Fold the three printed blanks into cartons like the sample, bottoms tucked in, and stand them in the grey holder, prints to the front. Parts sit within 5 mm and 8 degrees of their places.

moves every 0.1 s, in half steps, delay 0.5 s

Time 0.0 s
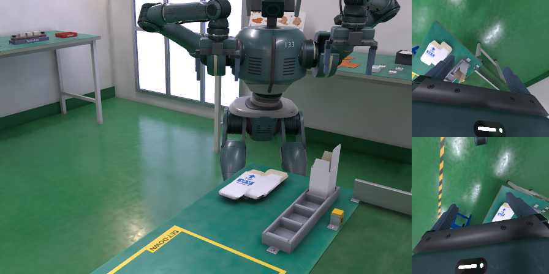C521 R511579589501600499600499496110e455536637 L604567557499600500600501494110e647524618

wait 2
B501498502
B501495503
B502493505
B503491506
B504489508
B504487510
B505485511
B506483512
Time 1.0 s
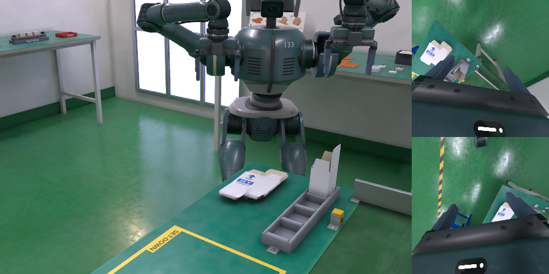C521 R511579588501600499600499496110e453536636 L603567557499600500600501495110e646524618

B507481514
B507479516
B508477517
B508475518
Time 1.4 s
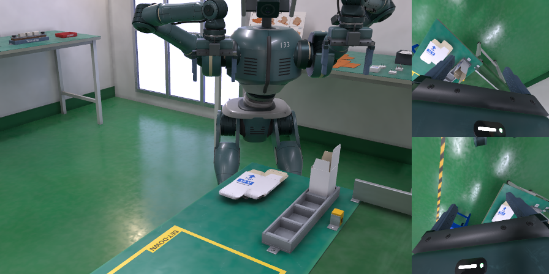C521 R508579585501600499600499499110e450536631 L601567557499600500600501498110e642524619

B509474519
B509472520
B510471521
B511469523
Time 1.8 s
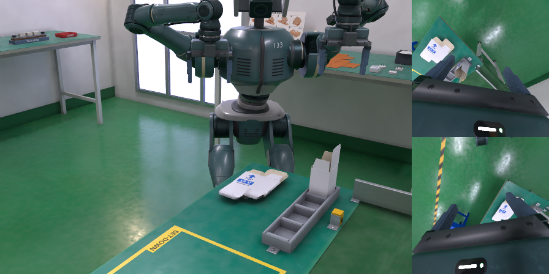C521 R503579579501600499600499504110e443536623 L598567555499600500600501503110e636524620

B512468524
B512466525
B512465525
B512464526
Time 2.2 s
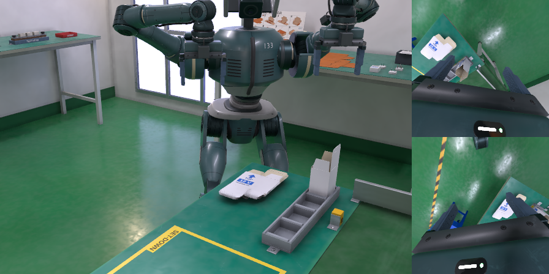C521 R498579573501600499600499510110e435536613 L594567554499600500600501509110e628524620

B513464527
B513462528
B514461528
B514461529
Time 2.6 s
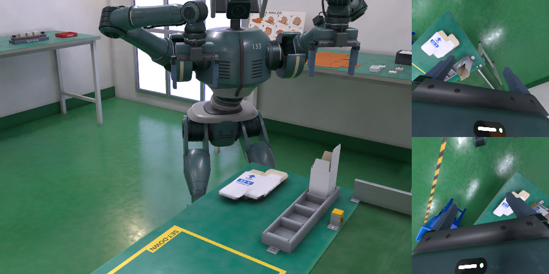C521 R491579562501600500598499518110e427536598 L589567552499600500599501517110e619524620

B514461529
B514460529
B514460529
B514459530
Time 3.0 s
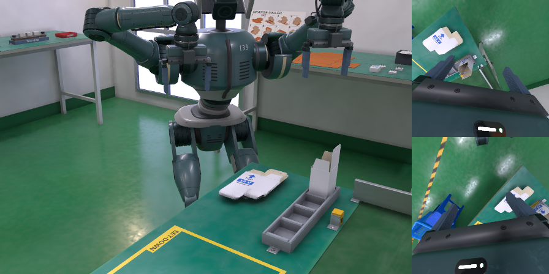C521 R486579553501600500597499525110e418536582 L584567549499600500597501524110e608524620

B515459531
B515459530
B514460529
B514460529
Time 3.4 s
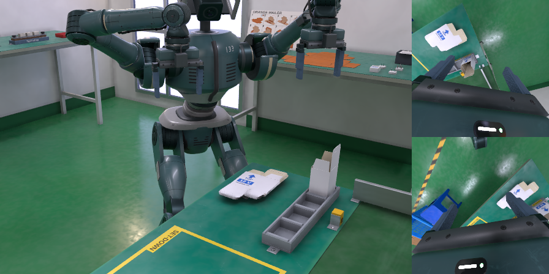C521 R481579539501600500594499535110e411536564 L578567545499600499594501534110e596524618

B514460530
B514461529
B514461528
B513462528
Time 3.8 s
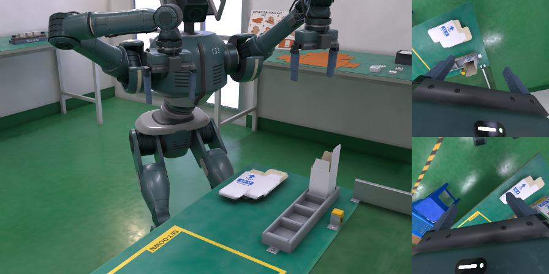C521 R477579528501600500591499542110e405536545 L574567541500600499591501541110e585524615

B513463527
B513464527
B512465526
B511467525
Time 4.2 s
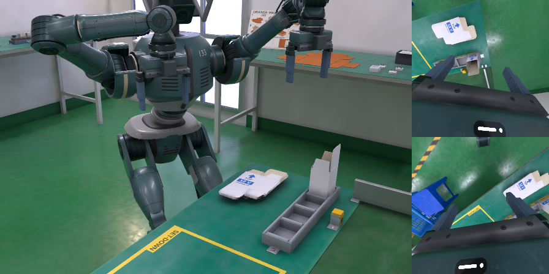C521 R474579515501600500587499550110e401536526 L569567537500600499587501549110e574524612

B511467524
B511469523
B511470522
B510472520
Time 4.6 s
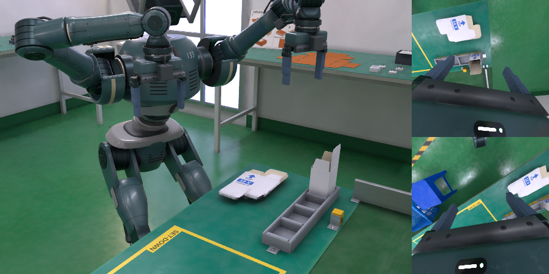C521 R473579502501600500582499557110e398536508 L565567533500600499583501556110e564524608

B509473519
B508475518
B508477517
B508479516
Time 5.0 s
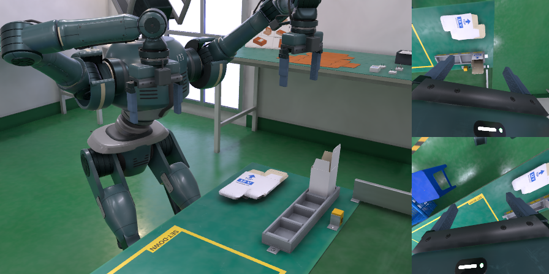C521 R472579493501600500578499562110e398536492 L563567529500600499579501561110e556524604

B507480515
B506482513
B505484511
B504487510
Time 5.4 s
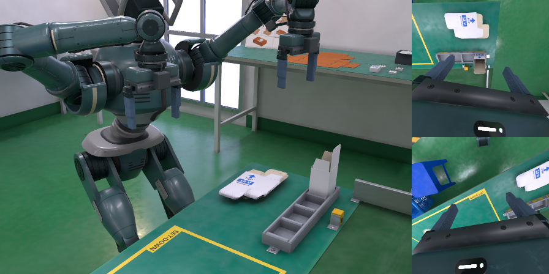C521 R472579485501600500575499566110e398536480 L560567526500600499576501565110e549524600

B504489509
B503491507
B502493505
B501495503
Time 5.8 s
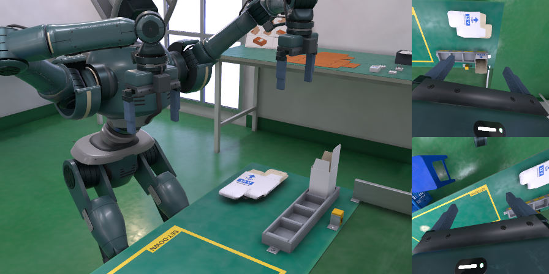C521 R472579479501600500572499569110e398536471 L559567523500600499573501568110e545524597

hold
hold
hold
R508508506504508502470 L497512508500488500500
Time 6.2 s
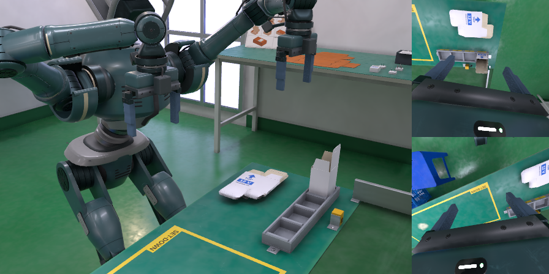C521 R473579476501600500571499571110e399536466 L558567522500600499571501570110e543524595

R519520513511518501500 L492526515500474500500
R535536525517532501500 L488544526500454500500
R548548535523544502500 L482558534500440500500
R557554538528550502500 L478566539500432500500e516508547
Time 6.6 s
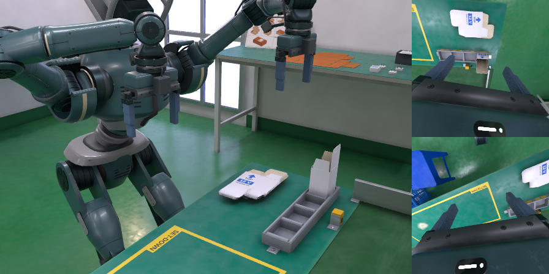C521 R473579475501600500570499571110e399536466 L558567522500600499571501570110e543524595

R559556541531552502500 L477568541500430500500e523520546
R559554541531554502500 L477566541500430500500e524524543
R559554541528554502500 L477566541500430500500e523526539
R559554539528554502500 L477566541500430500500e523530536
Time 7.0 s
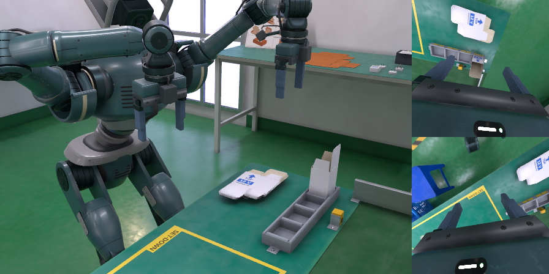C521 R479586480501599512584493553080e405538465 L555576527500600499547500589110e544524602

R562554539530552501500 L478566539500428500500e524536535
R561554537530552501500 L478566539500430500500e519532531
R561556537530554501500 L478568539500430500500e519534531
R561554535528552502500 L478568539500432500500e518534527
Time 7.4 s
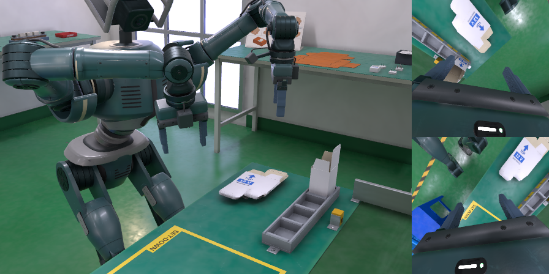C521 R494599490509593534599487509080e414543463 L550592537500600500490501599110e549529611

R558554534527550501500 L480568535500436500500e520542523
R547564528523542502500 L483580530500446500500e520544514
R535572520517530501500 L488588523500458500500e522552507
R521562509510516499500 L493574514501478502500e517544498
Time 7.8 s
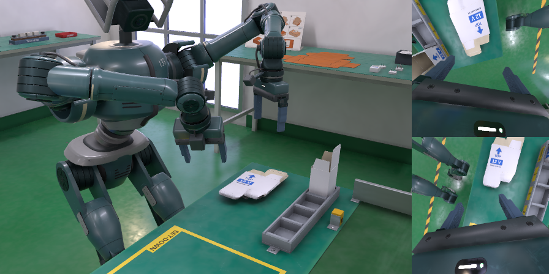C521 R507611498524584548594492468080e420550461 L545607546500600500442501582110e554536618

R505544503 L497554505
R498520501 L500528500
R498506501 L500508500499500498500
hold
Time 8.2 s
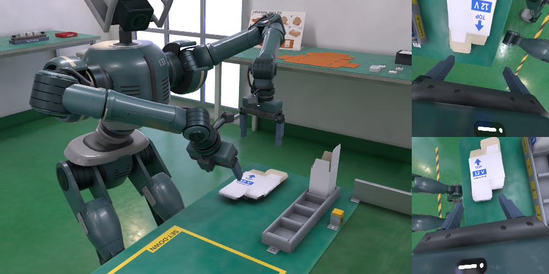C521 R516623503535578552583500444080e426557461 L542622551500600500418500558110e558546622

hold
hold
hold
hold
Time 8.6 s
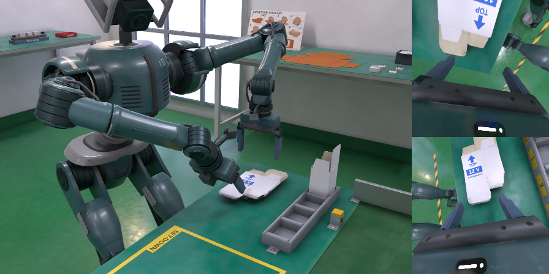C521 R517629504537576553582500442080e427561460 L542629552500600500417500555110e559550621

L503522513501500502500e507526515
L506542526e510542523
L509544529e506536526
L511532522e504528523
L509522513e504526520
L505512506e502520506
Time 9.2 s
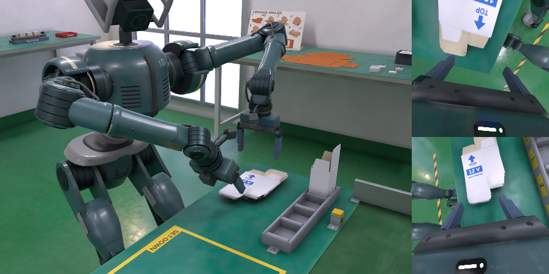C521 R517629504537576553582500442080e427561460 L542632554499600500416499555110e560551622

L499506498
L492502488
L485500479
L481500472
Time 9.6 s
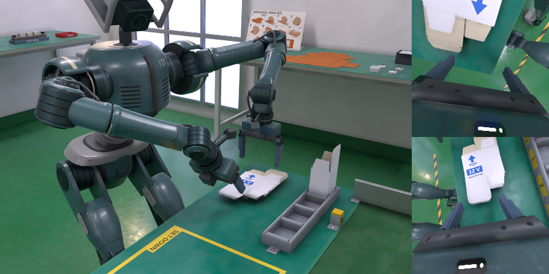C521 R517629504537576553582500442080e427561460 L544638558499600500416499555110e561559627

L480500470
L481500469
L485500476
L490498485
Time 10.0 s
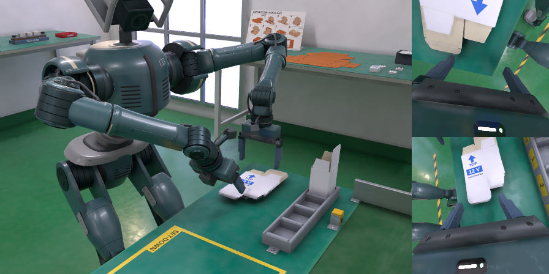C521 R517629504537577553582500442080e427561460 L542639556500600500416499555110e562559624

L496494495
L501486502
L504458505
L504432505
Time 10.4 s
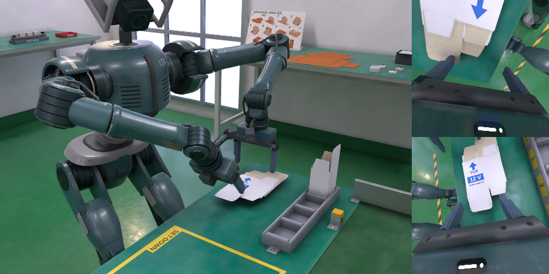C521 R517629504537577553582500442080e427561460 L538639550500600501416499555110e562559616

L499424498e490464513
L495432494
L495458494
hold
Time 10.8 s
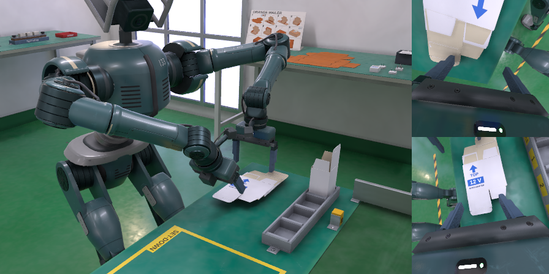C521 R517629504537577553582500442080e427561460 L538634549499600500416499555110e562557617

hold
hold
hold
R498512501500500500492
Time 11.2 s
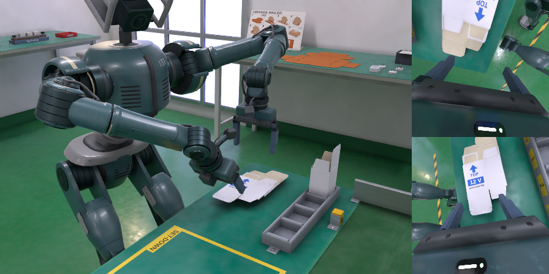C521 R517629504537576553582500442080e427561460 L538621549500600500416500555110e560551619

R497526503
R494536505e506510500
R493538504499500498500
R497528503
R497518500
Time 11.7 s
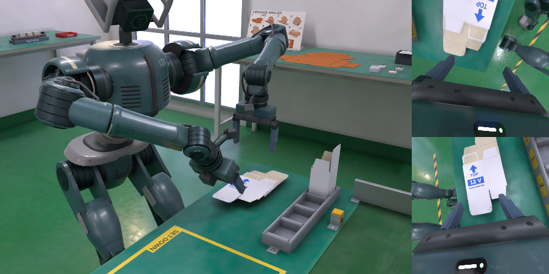C521 R517630504537576553582500442077e427561460 L538621549500600500416499555110e560551619

hold
R500502500500500500486
hold
hold
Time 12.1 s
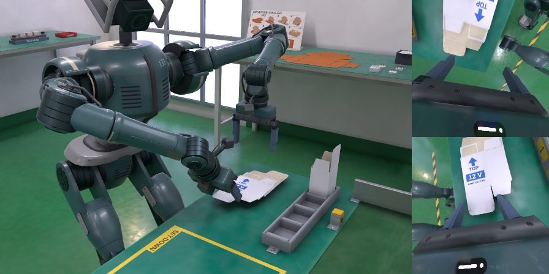C521 R516637504537577552582500442072e428564460 L538621549500600500416499555110e560551619

hold
R500496500 L499498498
R500488500 L498488491494502500500
R500474497 L494474481489502499500
